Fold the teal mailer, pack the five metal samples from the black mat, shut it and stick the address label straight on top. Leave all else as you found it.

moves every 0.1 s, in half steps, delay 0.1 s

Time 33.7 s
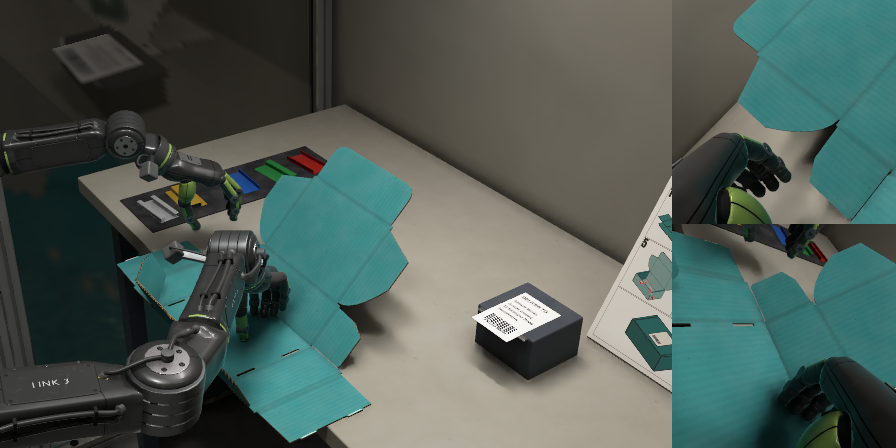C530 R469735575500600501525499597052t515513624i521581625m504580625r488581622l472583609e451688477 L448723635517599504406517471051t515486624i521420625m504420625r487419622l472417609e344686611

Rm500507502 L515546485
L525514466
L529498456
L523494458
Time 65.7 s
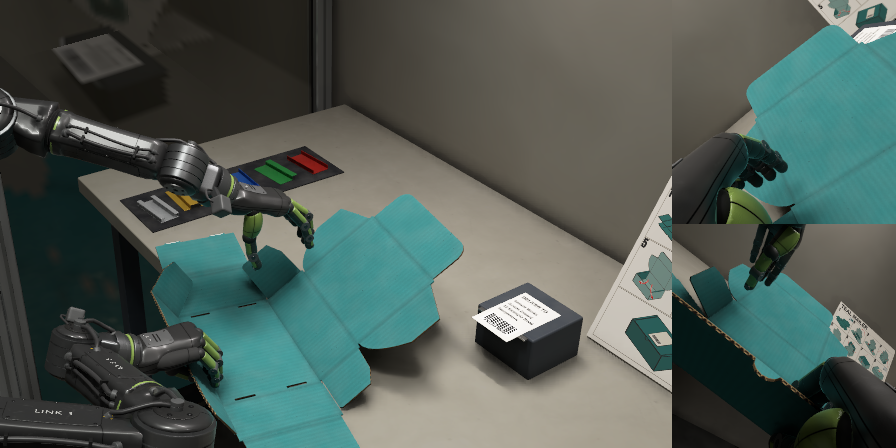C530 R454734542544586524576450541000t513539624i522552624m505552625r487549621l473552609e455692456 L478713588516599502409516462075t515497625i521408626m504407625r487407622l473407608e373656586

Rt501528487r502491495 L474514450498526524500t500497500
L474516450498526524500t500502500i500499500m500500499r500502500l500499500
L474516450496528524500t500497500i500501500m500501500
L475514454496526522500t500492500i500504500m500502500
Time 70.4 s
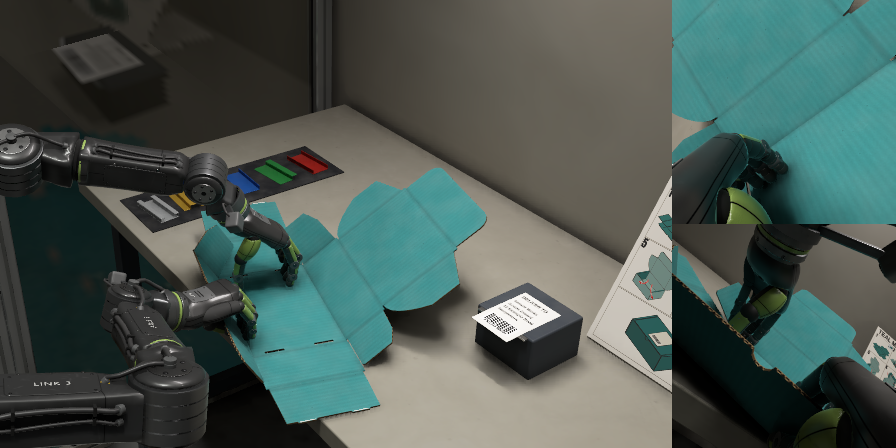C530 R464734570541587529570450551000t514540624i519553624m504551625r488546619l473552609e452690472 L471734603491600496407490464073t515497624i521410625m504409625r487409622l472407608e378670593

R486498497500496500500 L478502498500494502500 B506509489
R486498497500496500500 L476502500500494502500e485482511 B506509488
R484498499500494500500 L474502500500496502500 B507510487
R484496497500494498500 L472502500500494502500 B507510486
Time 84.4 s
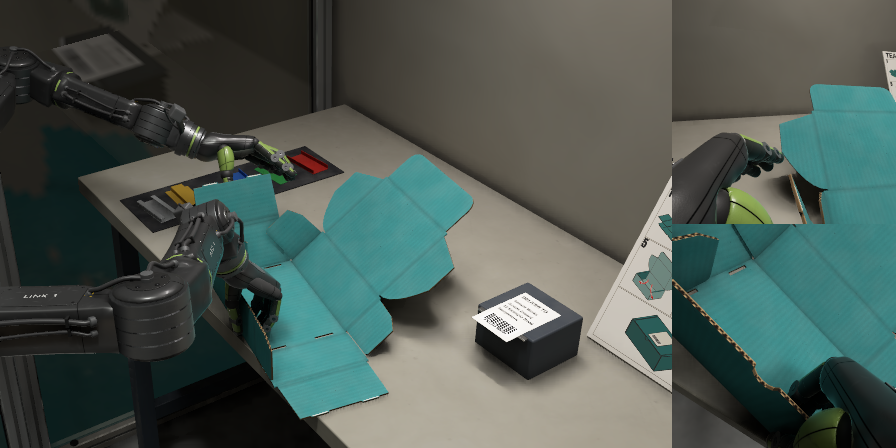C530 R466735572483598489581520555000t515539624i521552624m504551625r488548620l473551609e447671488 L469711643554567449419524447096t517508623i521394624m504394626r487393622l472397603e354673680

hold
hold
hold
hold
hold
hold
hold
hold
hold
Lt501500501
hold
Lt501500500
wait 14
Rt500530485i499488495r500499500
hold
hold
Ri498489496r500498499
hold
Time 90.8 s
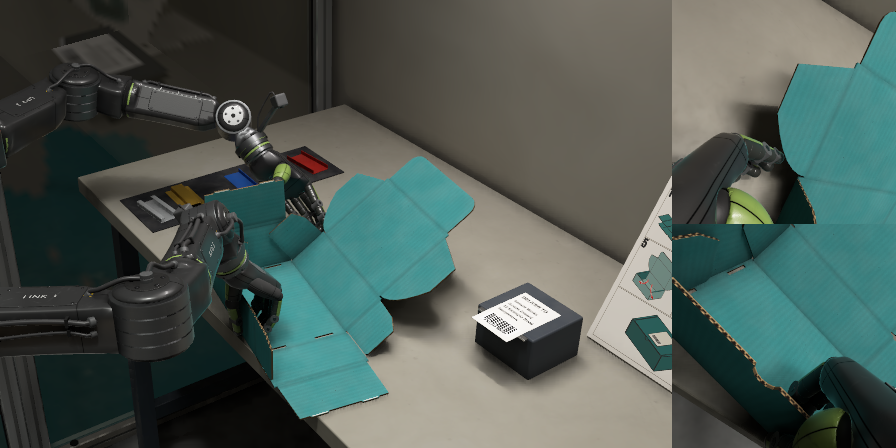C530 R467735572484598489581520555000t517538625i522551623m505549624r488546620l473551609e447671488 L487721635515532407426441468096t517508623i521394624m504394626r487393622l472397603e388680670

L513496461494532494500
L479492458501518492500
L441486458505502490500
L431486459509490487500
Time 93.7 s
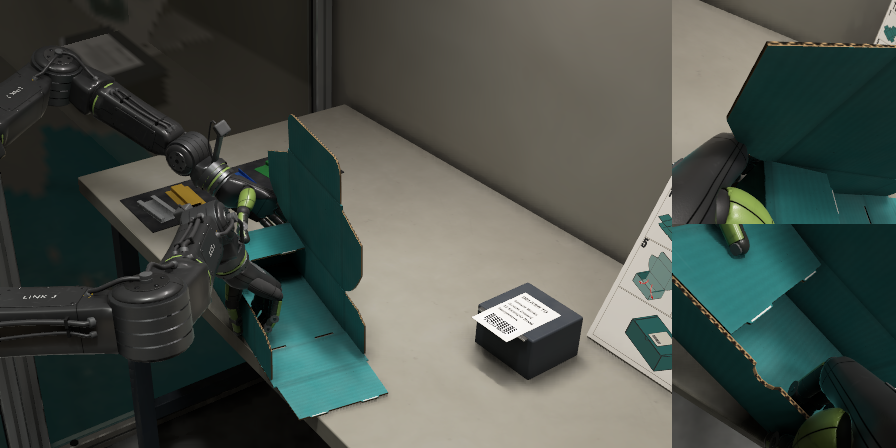C530 R467735572484598489581520555000t517538625i522551623m505549624r488546620l473551609e447671488 L475722617530543415415472456096t517508623i521395624m504393626r487393622l472397603e374671676

Lt488498499
hold
Li500502501
Li500503501
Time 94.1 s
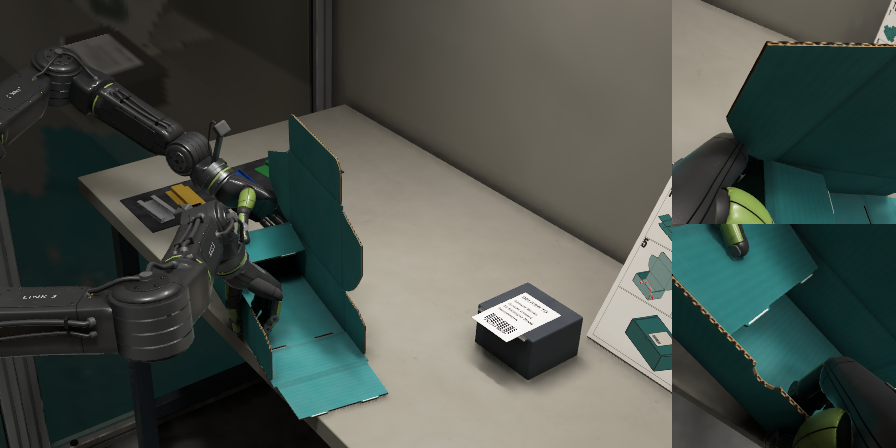C530 R467735572484598489581520555000t517538625i522551623m505549624r488546620l473551609e447671488 L475722617530543415415472456096t515507624i521395624m504393626r487393622l472397603e374671676

Li500504501
Li500504501
Li500504501
hold
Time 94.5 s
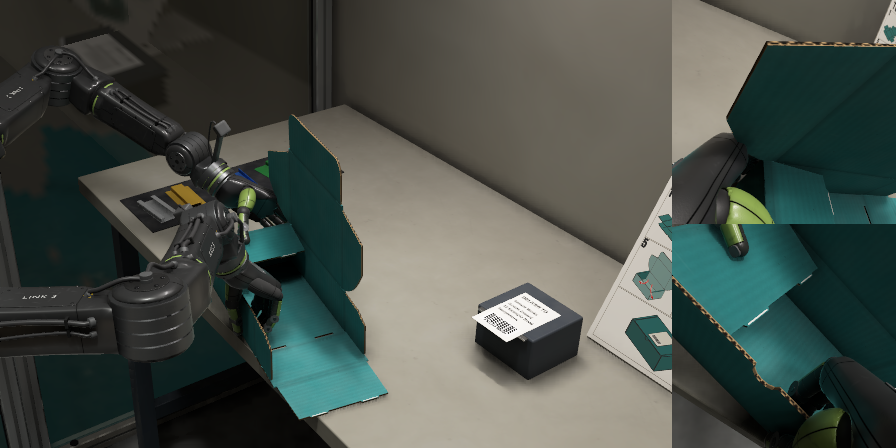C530 R467735572484598489581520555000t517538625i522551623m505549624r488546620l473551609e447671488 L475722617530543415415472456096t515507624i521398625m504393626r487393622l472397603e374671676

Lt490499499i501504501
Li501504501
Li500505501
hold
Lt491499499i500504501
Li500504501
Li500504501
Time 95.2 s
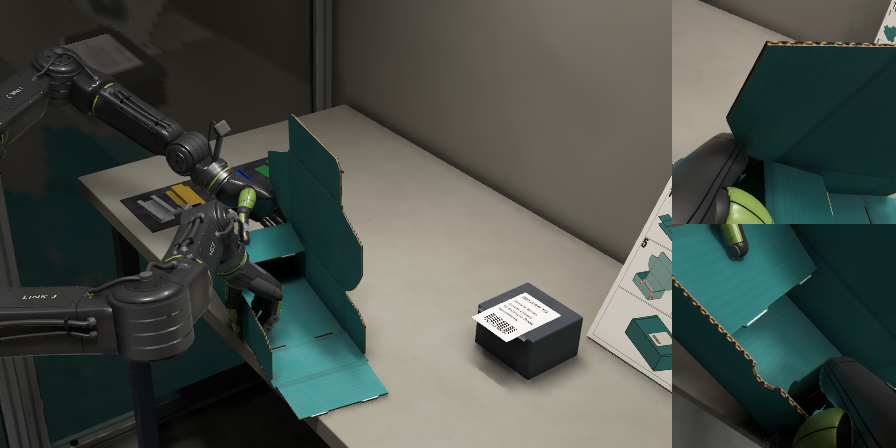C530 R467735572484598489581520555000t517538625i522551623m505549624r488546620l473551609e447671488 L475722617530543415415472456095t515507623i521403626m504393626r487393622l472397603e374671676

Li499505501
hold
Lt492499499
hold
R494518498500500498500 L500504496506496498500t491499499i500505501e498504502
R494518496504500494500 L500504498506490500500t492499499
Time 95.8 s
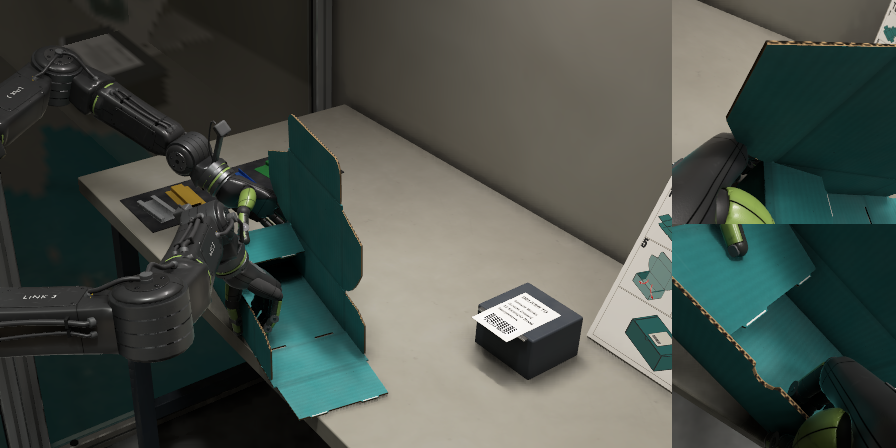C530 R467735572484598489581519555000t517538625i522551623m505549624r488546620l473551609e447671488 L475722617530544415415473455095t514508623i521404626m504393626r487393622l472397603e374672676

R492518495507498492500 L502504502504484500500
R492518495507498490500 L505504508502478500500
R492518495507500488500 L505504512504474500500t495497500
R492518495507500488500 L501502512508472501500t497497501i499502501
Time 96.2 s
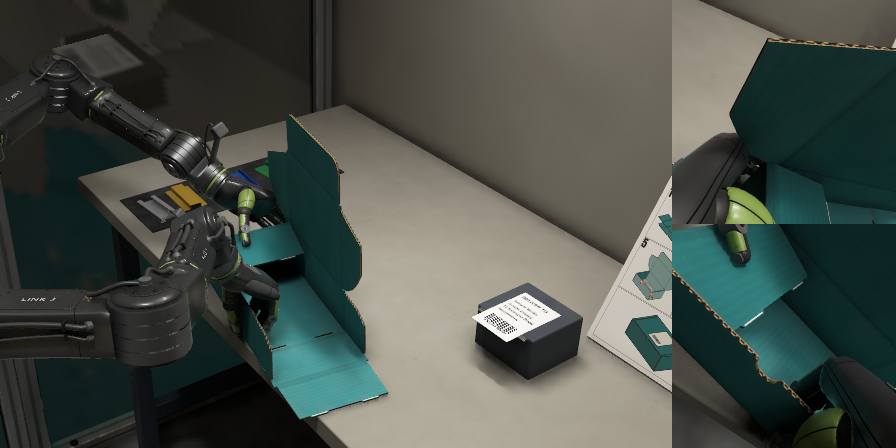C530 R467735572491599494582511556000t517539624i522551623m505549624r488546620l473551609e447671485 L476722618539545419420472446095t511510622i521406627m504393626r487393622l472397603e373676677

R492520495507500490500 L497500512510472503500t498496501
R494520496507500490500 L495498510510470505500t500495501i500501500
R494520496507500490500 L493498510510470505500t501496501i500500499
R494520496507500490500 L493500510510470505500t501496500i500499499
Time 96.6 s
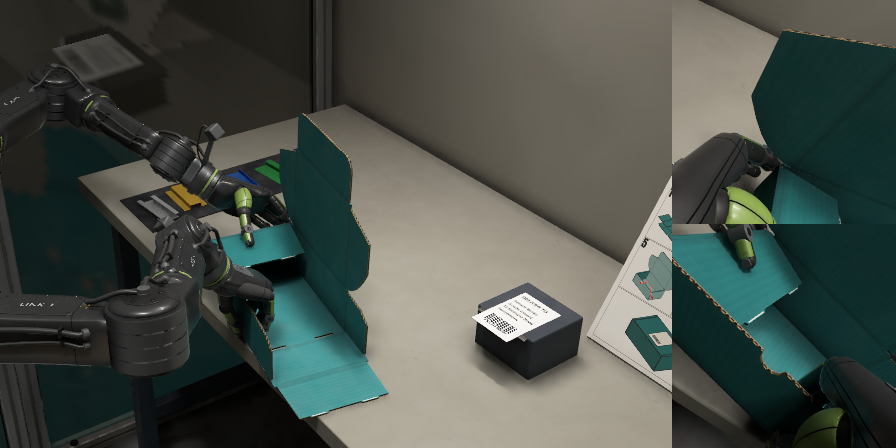C530 R466735572500600500582500557000t517539624i522552624m505549624r488547620l473551609e447672482 L476722620553550431434474430096t512511622i520407627m504393626r487393622l472397603e372680677

R494520496507500490500 L495500510508470505500i500500501
R494520496507500490500 L497500508508472505500t501497500i500496500
R494520498507500490500 L498500506510472507500t499496501i500492499m500502500r500502500l499500500e533490488
R496520498507500490500e500518494 L492498499513472511500t503497501i500492498
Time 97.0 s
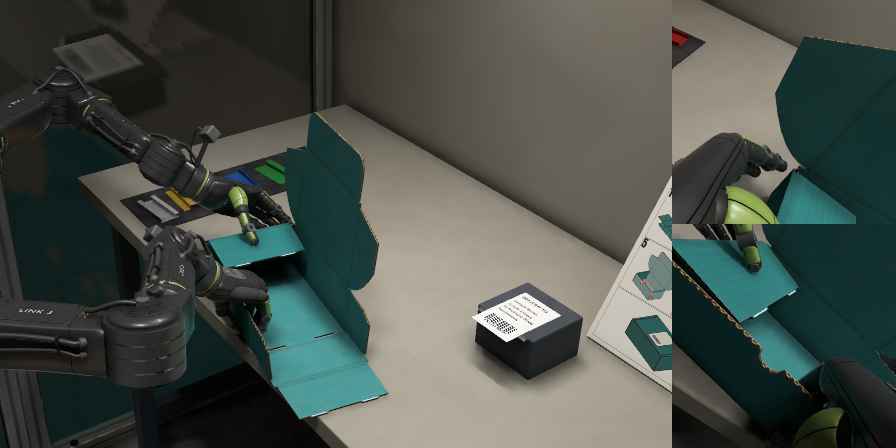C530 R466735572510599506582488556000t517540624i522552624m505550624r488547620l473551609e446675479 L474722623565556449454476415096t515510622i521404627m504394626r487393622l472397603e377680675

R496520498507500492500e500514496 L488494495517474515500t497494502i500496499m500504500r500504500l500501501
R496520498507500492500 L489494491519474519500t498495501
R496520498504500494500 L491496491517476519500t497496502i500504500m500504500r500504500l500502501
R498520498502500498500 L493498489511480515500t499496502i500501500m500499500r500503500
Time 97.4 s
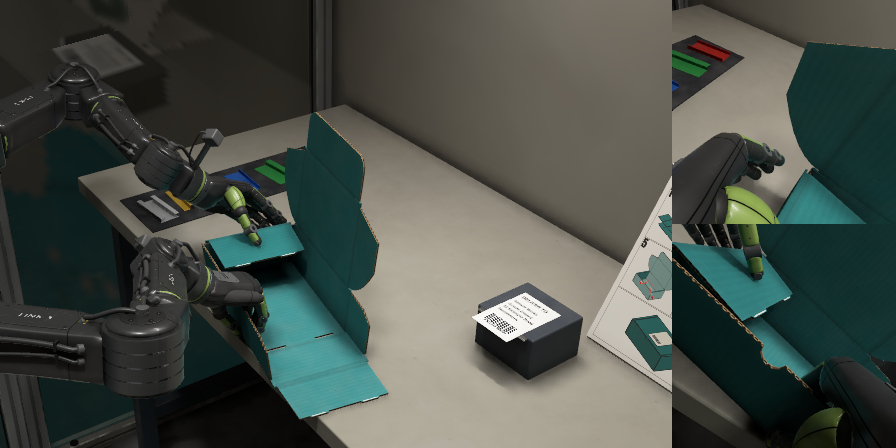C530 R466735572516598511581480556000t517540624i522553624m505550624r488548621l473551609e446676478 L471721622566567466471482406093t516506624i521398625m504397625r487397622l472399604e385677671

L495500488507484511500t499488502i500504501m500502500r500504500l500503502
L497500488507488511500t500477501i500509502m500505500r500503500
L497500488507488513500t499478500i500510502
L497500490505486512500t500471497i500514501m500508500r500502500l500501501
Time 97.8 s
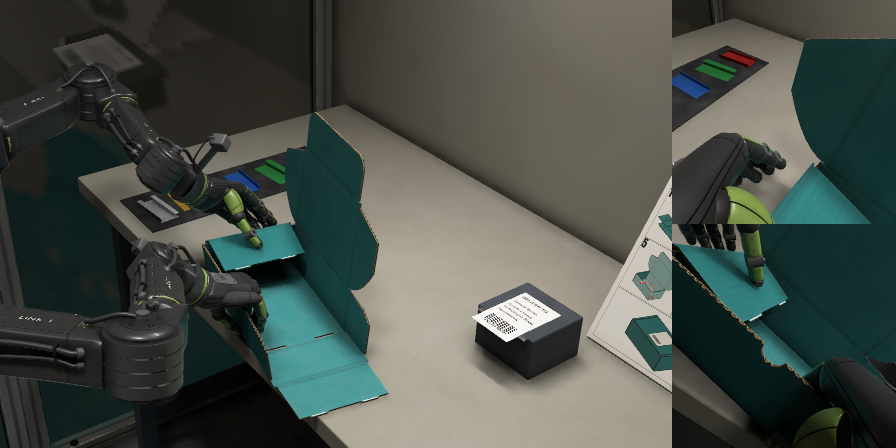C530 R466735572518598512580478556000t517540624i522553624m505550624r488548621l473551609e446677477 L469720620562576480485486402073t517492626i520407627m504402625r488402622l472403606e395675665

L497500492505486510500t499481497i500509500m500507500r500504500l500502501
L495500492507486511500t497513499i501499498m500506500r500508500l500505502
Rt501520492i498491497m500495498r500499499 L495500492507488511500t495521499i501496498m500505500r500508500l500506502
R498518500t500503499i500499500m500499500r500499500 L497500490503494508500t494522498l500505502
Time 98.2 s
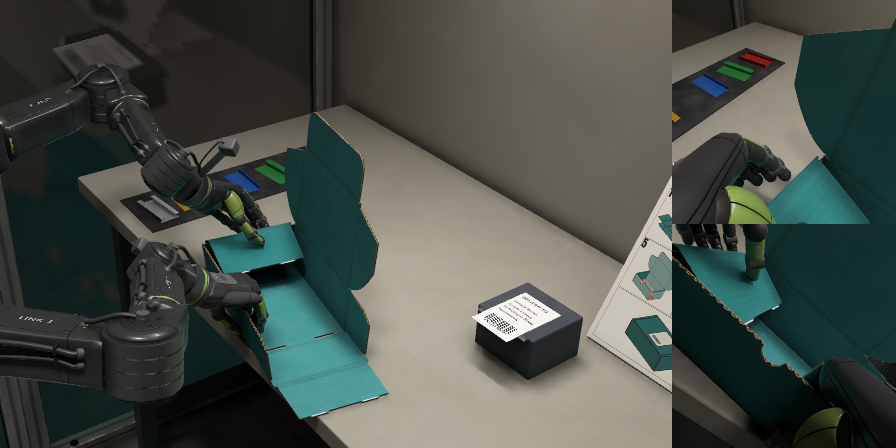C530 R466735572518598512580478556000t517540624i522553624m505550624r488548621l473551609e446677477 L468720618558581488495488401051t519478625i521416627m504409625r488407622l472406607e400674661

R498516500t500498500i500502500m500502500r500502500l500502500 L497500492504500504500t497504499i500501499m500505500r500505500l500504501
R500514500t500496500i501503500m500504500r500504500l500504500 L497500492504500502500t499498500i500499500m500500499
R500510500t500491500i501508499m500508500r500511500l500510500 L495500492504500504500t500487501i500503500m500501500r500504500l500504500
Rt499486501i500512500m500514501r500514500l499512500 L495500492t500476499i499510500m500505500r500503500l500503500
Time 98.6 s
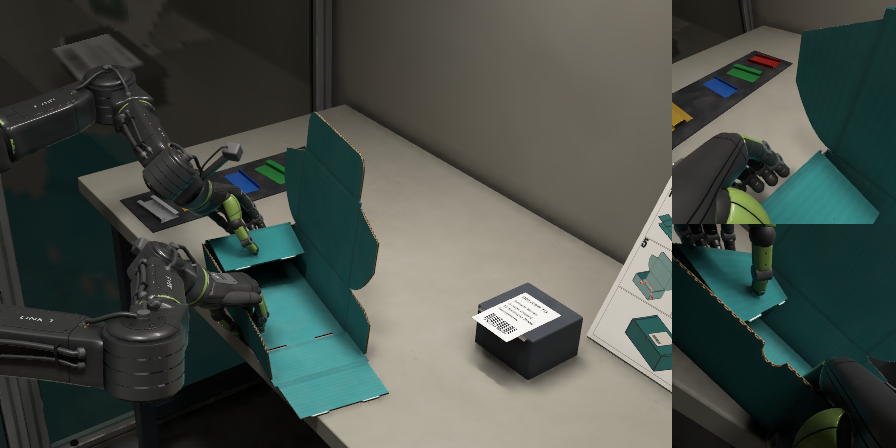C530 R466735572517598512580479556001t516540623i523557625m504554624r487552621l473554609e446677477 L467720616554584491498491400067t516494624i521413626m504413625r488415622l472413609e403673658

R500504496t499484502i499509501m500513501r500509500l500508500 L497502492504498506500t500477498i499511500m500506500r500503500l500503500
R501498486t498483503i498503501m500507501r500507501l500508500 L497506492507494513500t500476495i500513499m500508499r500503500l500503500
R504490478t499488502m500501500 L497510492511492519500t499489497i500509499m500504499
R508484477t500501500 L497512492510490523500t499493498i500513498m500508499r500510500l500509500
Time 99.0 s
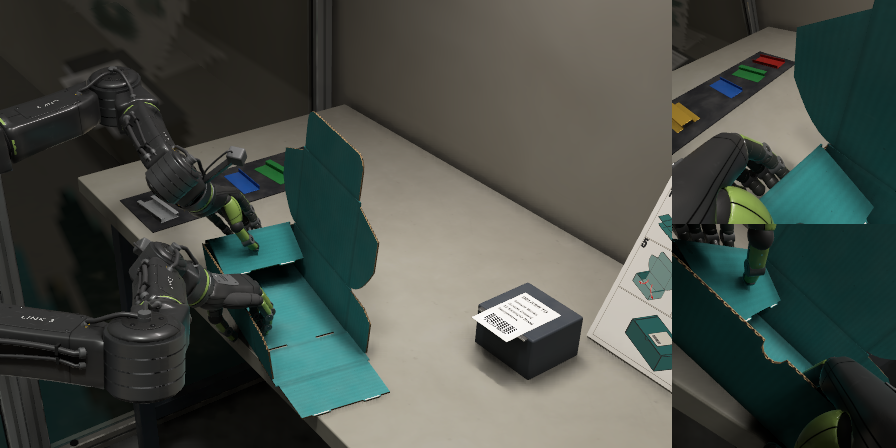C530 R466735570517598511581480556028t515524625i521567626m504567625r487565621l473566609e446677475 L466721615548588496501495400036t518471622i521420626m504421625r488418622l473417609e407673654

R510482479t500505500 L497514492510488523500t498497500i500510499m500506500e529496466
R508484478 L497516492510488523500t498503501i500506499m500503500r500505500l500504500e529486462
R508482478t499500500i500502500m500502500r500502500l500502500 L498516494510488523500t497509502i500502500m500500501e527476460
R508476475502500498500t500499500 L498514496512490521500t497511502i500500501m500498501r500498500l500498500e525476460
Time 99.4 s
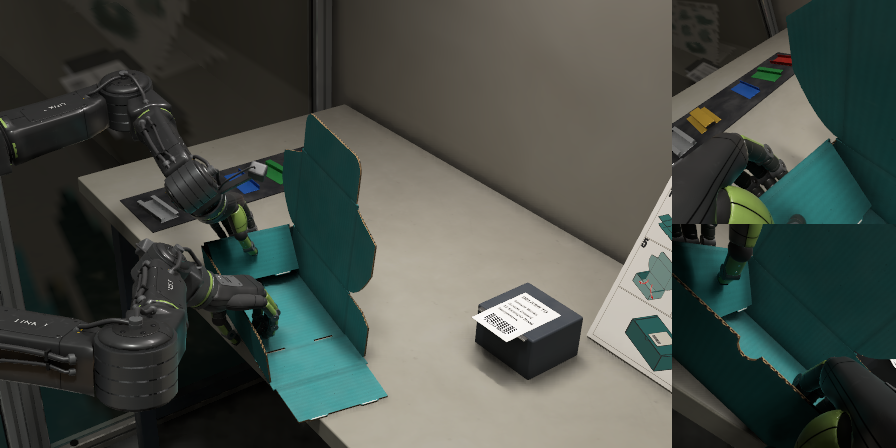C530 R468732565517598512581479556024t515527625i521566625m504566625r487566622l473568609e444674470 L465724614532594507510503401030t518471623i521425625m504427624r488427622l472425609e413670646

R508472473 L498514498514490521500t498503501i500499501m500499501r500503500l500503500e525480456
R508472471502500498500 L498512500514490521500t499492499i500502500m500501500e523480456
R508472471502500498500 L496512502514490521500t499492499i500503499e521484455
R510470473502500496500 L496512504515490519500t499494499i500504499r500502500l500502500e522484451
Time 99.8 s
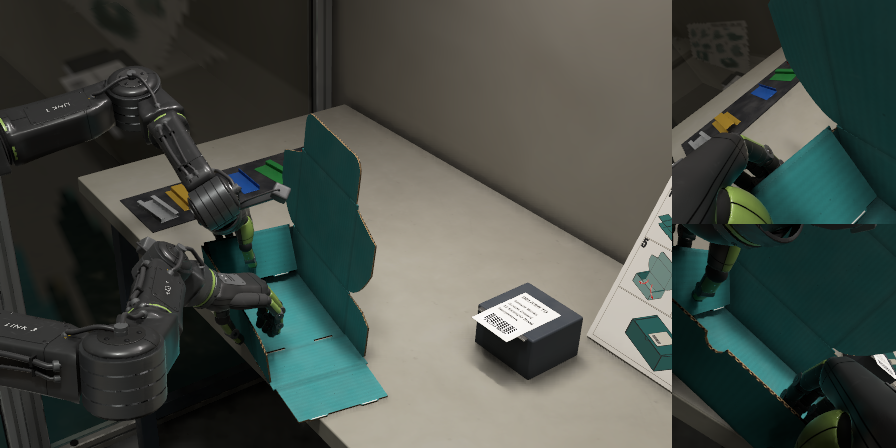C530 R470727560518597513580477555027t515526625i521568625m504568625r487568622l473570609e442672464 L465727614518597517516514402036t517476624i521425626m504426625r488429622l472426609e417666639

R508472475t500492500i500507500m500507500r500508500l500508500 L498510504515492517500i500504500m500502500l500502500e517488457
R504470476 L498506504509496511500i500504500e512492469
R502468476t500494500 L496506504506498504500m500502500r500501500
R502466478i500502500 L494506506506498502500t499498500i500503499r500502500l500502500e503490486
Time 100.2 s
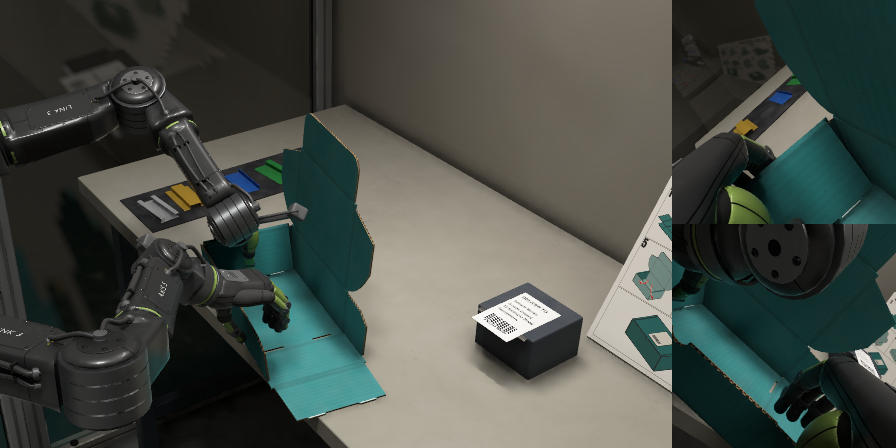C530 R472721554520597514580476555038t515520625i521573626m504574625r487574622l473576609e439669457 L464729615505596527519526405028t516471623i521428625m504428625r488430622l472429609e421663630

R499466480 L496506506506500502500t499497500e503490486
R500466478 L496504504504500502500t500496500i500503500m500501500
R500468476 L496506504504500504500t500495500i500503500m500502500r500501500l500501500
R502468478 L496506506506500504500t500495499i500504499m500503499r500501500l500501500
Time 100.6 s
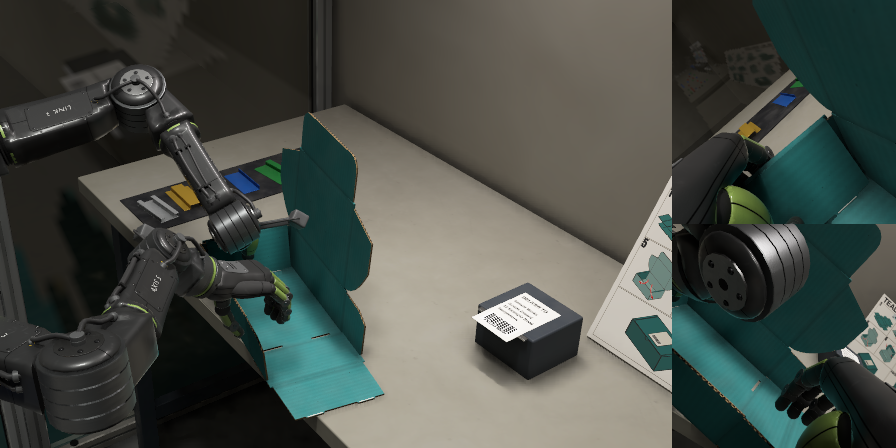C530 R473714549520597514580475555042t515518625i521575625m504575625r487576622l473578609e435665452 L463730616502595530519529406025t516469623i521430625m504429625r488432622l472430609e421662628

R517474481502502504500t500492500i500508500m500508500r500508500l500505500 L496506506t500494499i500506499m500503500r500502500l500502500
R553486486511504513500e493496491 Lt500493498i500507499m500503499r500502500
R583498490520506522500e500504500 Lt500492498
R595502491522508524500l500503500 Lt500491498i499507499
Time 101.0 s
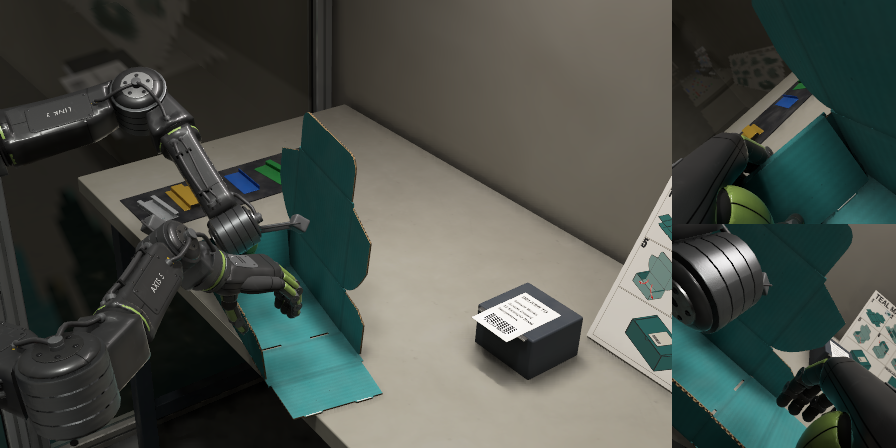C530 R481709544514597519582478552055t515512625i521582626m504582625r487583622l473582609e432664448 L463731616501595533519532407021t517467623i521431625m504433624r488434622l472432609e422663627

R597502491522508524500 Lt500490497i499508498m500501500
R595502493524508524500l500502500 Lt500489497i499509498m500502500
R593502493524508522500 Lt500488496
R595502491522508522500 Lt501487496i500510498m500502499
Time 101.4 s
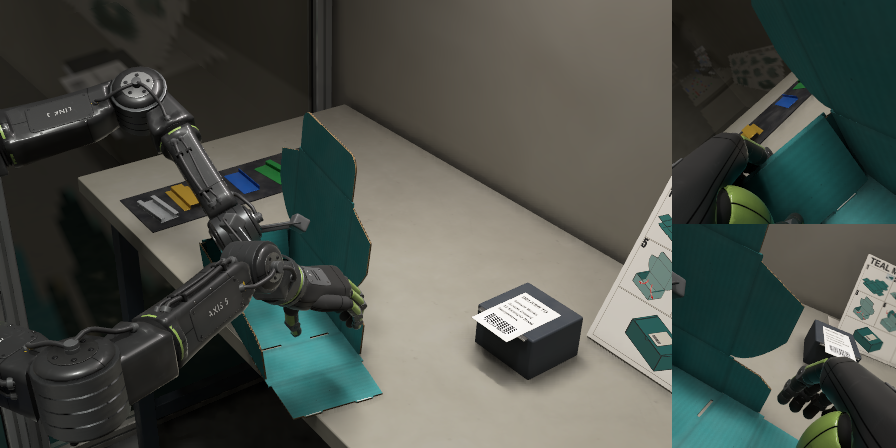C530 R499710542499594534588485545057t515510625i521583625m504583625r487584622l473585609e435667452 L463731616501595532519532407019t516467623i521431625m504434624r488435622l472432609e422662627

R579502494519506519500 Lt501485495i500511498m500503499r500501500l500502500
R540500499
Lt501484495i500512497m500504499
R498496500 Lt502484495i500513497m500504499r500501500
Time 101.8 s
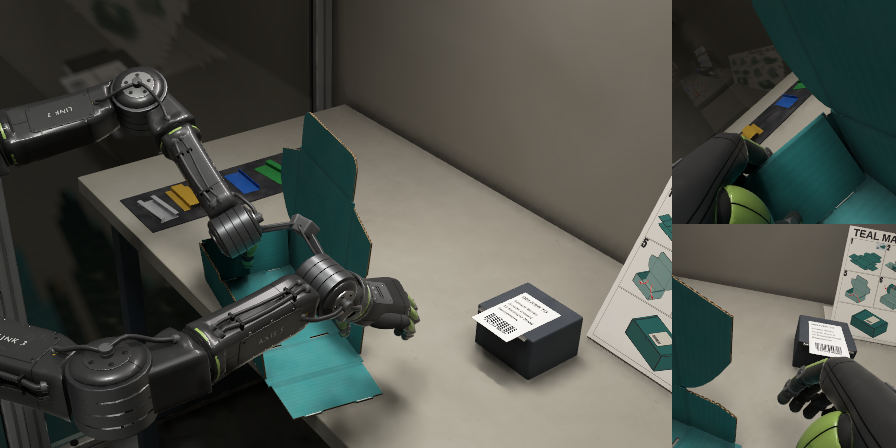C530 R515710541488588546591492540058t515510625i521583625m504583625r487584622l473585609e440674460 L463731616501595533519532407016t516465622i521432625m504435624r488436621l472434609e422662627

Lt502483494i500513497m500505499l500501500
Lt502483493i499514496r500502500
R498498502 Lt502483493i499515496m500505498r500502500l500502500
Lt502483493i499515496m500506498r500502500
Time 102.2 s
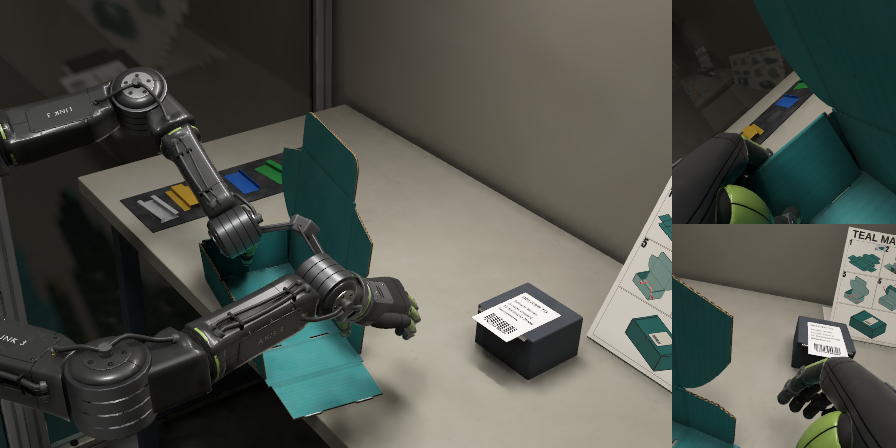C530 R515710541489588546591491540058t515510625i521583625m504583625r487584622l473585609e440674460 L463731617501594533519532407009t516460622i521435624m504438624r488437621l472435609e422663627

R496496504 Lt502483493r500502500l501502500
Lt502483493i500514495m500505499
Lt502482492i500516495m500506498r500502500l500502500
Lt502481491i500517494m501507497
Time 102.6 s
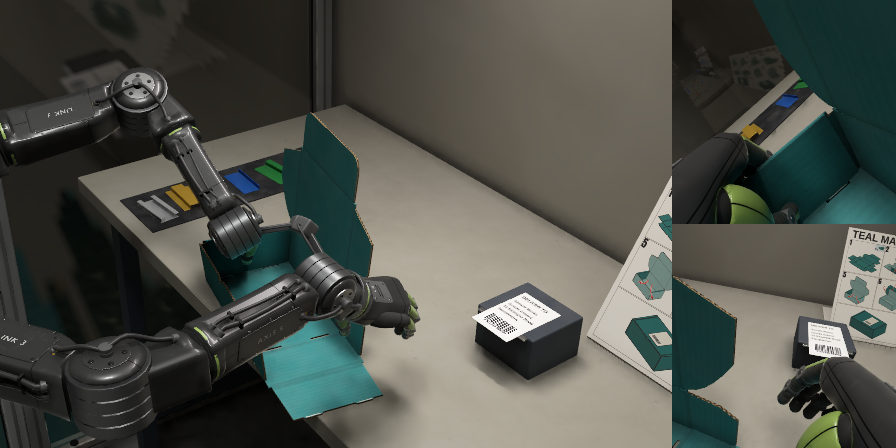C530 R515710541489588546591491540058t515510625i521583625m504583625r487584622l473585609e440673460 L463731616501594533519532407004t517457621i521437624m504440623r488440621l473438609e422663627

Lt502480491
hold
R498498502 L494500500
L490500497t501483492i498515495m500506498r500501500l500501500
L490500497t500493497i499506498m500503499
Lt500501500i500499500m500499500r500499500l500499500
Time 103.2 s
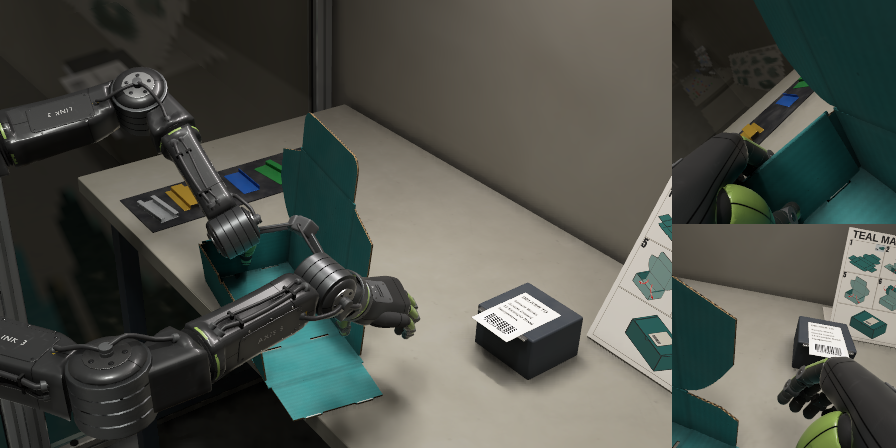C530 R515710541489588546591491540058t515510625i521583625m504583625r487584622l473585609e440674460 L462731616501595533519532407004t518457621i521437625m505440623r488441621l472439609e422663628

Lt500503500i501497500m500497500r500496500l500496500
Lt500504500i501496500m500496500r500495500l500495500
Lr500496500l500496500
Lm500500499
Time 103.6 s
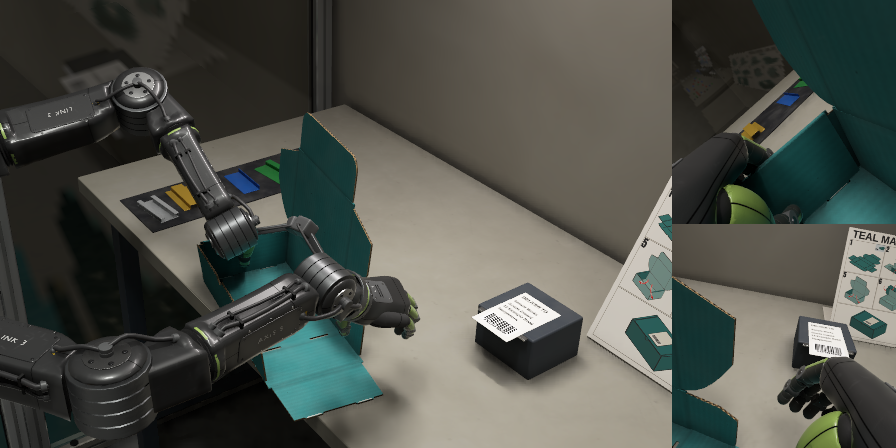C530 R515710541489588546591491540058t515510625i521583625m504583625r487584622l473585609e440673460 L461732616500594533519532407012t518461622i522433625m505437624r488437621l472435609e422663628

Lm500501500
Lt499506501i500501500m500500501r500497500l500496500
Lt498508502i499502500m500498501
Lt498508502m499497501
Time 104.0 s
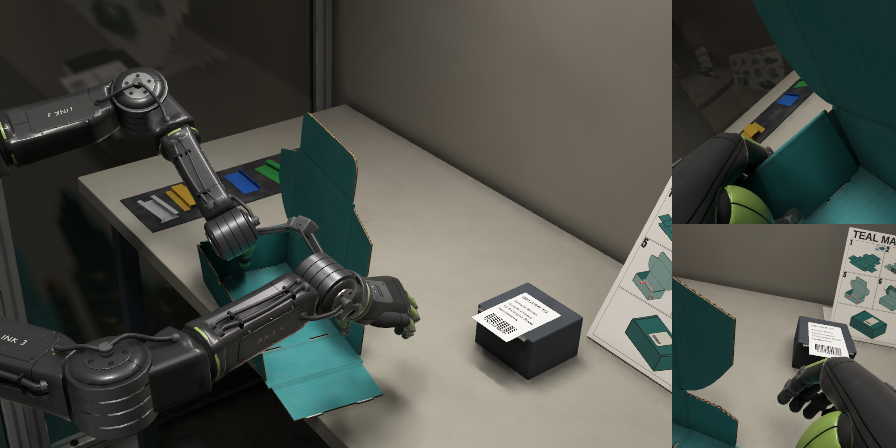C530 R515710541489588546591491540058t515510625i521583625m504583625r487584622l473585609e440673460 L461732616500594533519532407016t517465622i522433625m505436624r488434621l472432609e422663628

hold
Li500500501
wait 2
L496498502
L496498504
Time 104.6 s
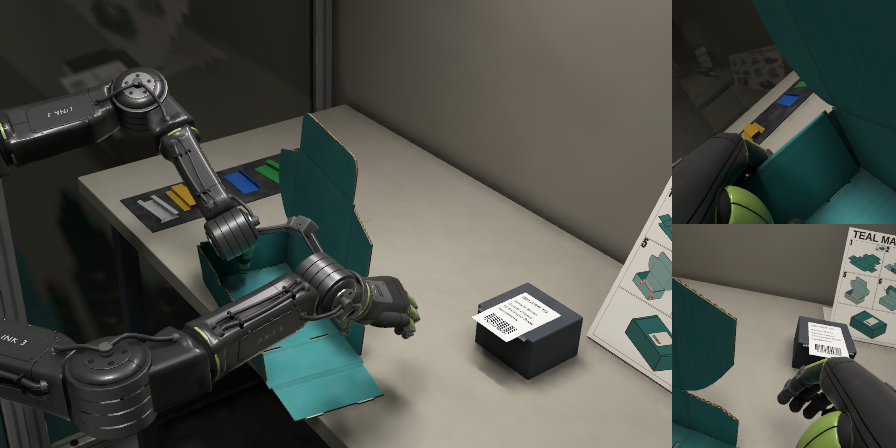C530 R515710541489588546591491540058t515510625i521583625m504583625r487584622l473585609e440673460 L461732616501594533519532407023t515471624i521433626m504434625r488433621l472430609e422663628

hold
Lt500501500
hold
Lt500502501l500501500
L498494502496498500500t500504501i500497500m500496501r500496500l501497500
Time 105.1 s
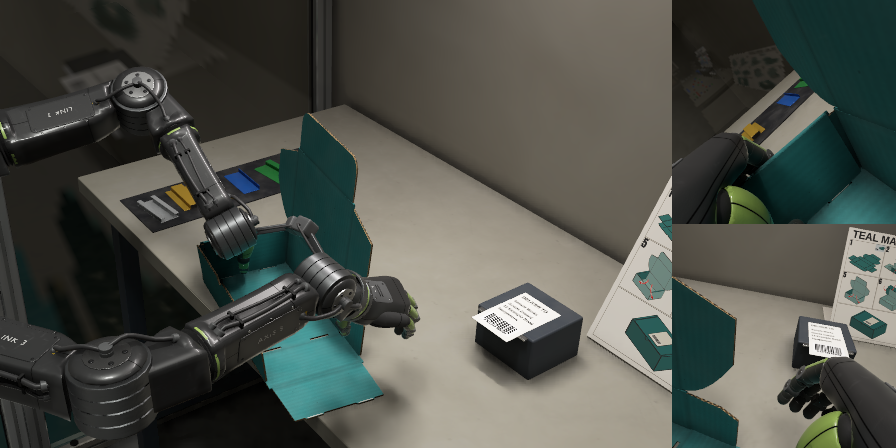C530 R515710541489588546591491540058t515510625i521583625m504583625r487584622l473585609e440673460 L461731616501594533519532407024t515472624i521433626m504434625r488433621l472430609e422663628

L496480502486492501500e491474507
L494466502478486502500t500503500l500498500e485458511
L494462500476486502500e483456513
L494460500476488502500e483458511
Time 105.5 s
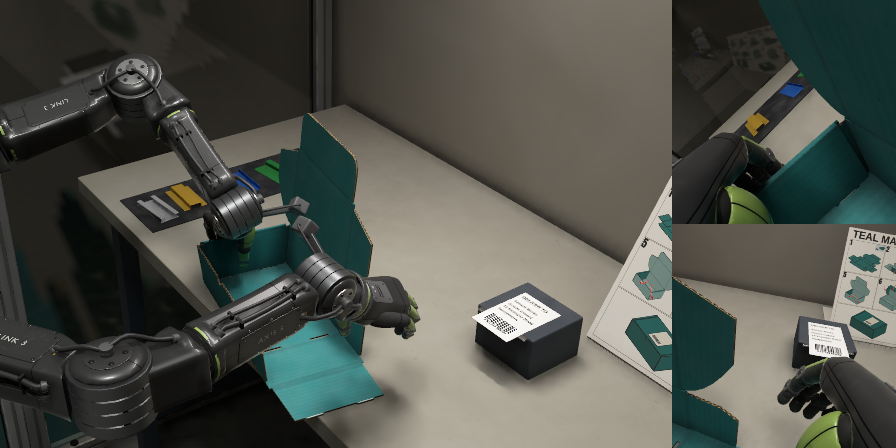C530 R515710541489588546591491540058t515510625i521583625m504583625r487584622l473585609e440674460 L460727616498598522525522406031t515476625i521431626m504430626r488429622l472428610e420658630

L496452498480490503500e482454505
L501450490486492501500e487456491
L508450478e494456468
L508464475498498500500e500472466
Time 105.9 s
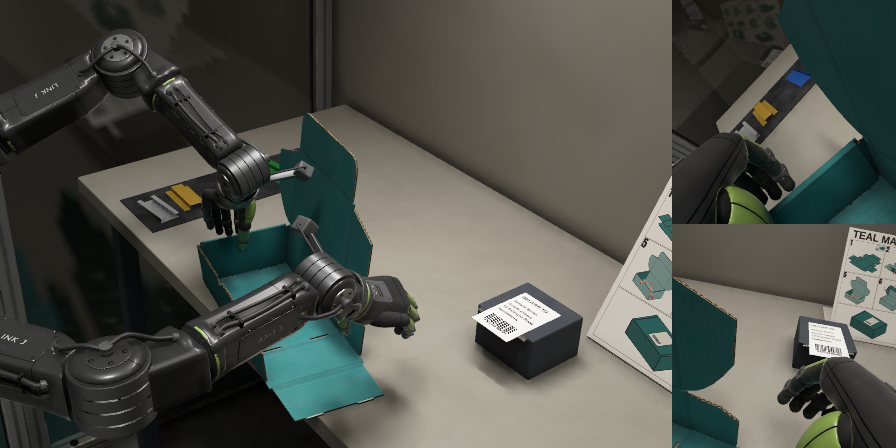C530 R514710542489588546591491540058t515510625i521583625m504583625r487584622l473585609e440673460 L461716613496600508531509406031t515477625i521431626m504430626r488429622l472428610e416645628

L503492484e505496480
L500518498
L498528504
L498524502
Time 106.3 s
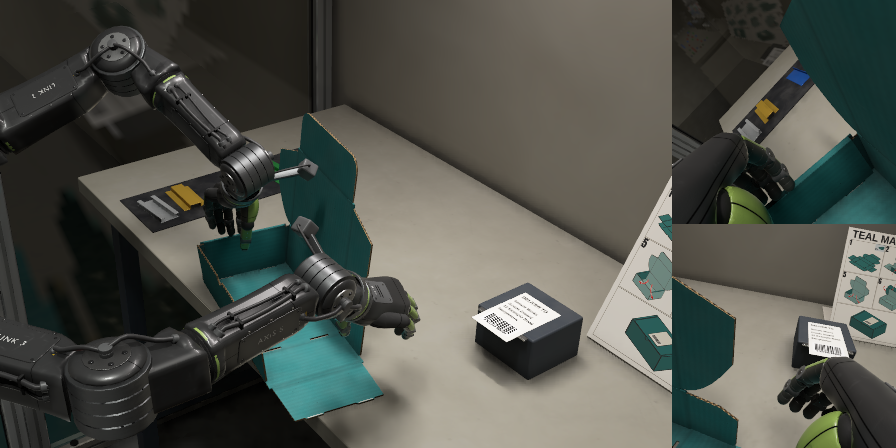C530 R514710541489588546591491540058t515510625i521583625m504583625r487584622l473585609e440673460 L462716611496600509532510406031t515477625i521431625m504431625r488429622l472428610e417645626

Li500499500
hold
Li500498501
hold
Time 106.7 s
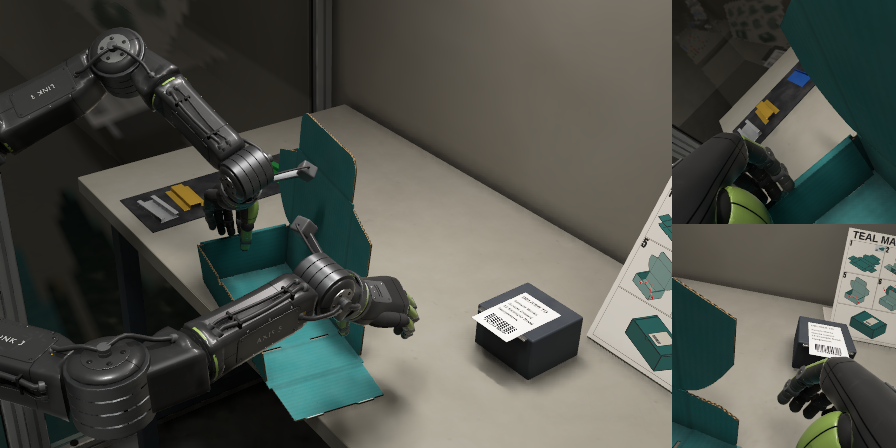C530 R514710541489588546591491540058t515510625i521583625m504583625r487584622l473585609e440674460 L462717611496599510532511406031t515476625i521431625m504431625r488429622l472428610e417645626

L498506500t500502500i500495501m501496501r500498500l500498500
L500472496m501495501
L500448494
L496458496i500499500m499500500
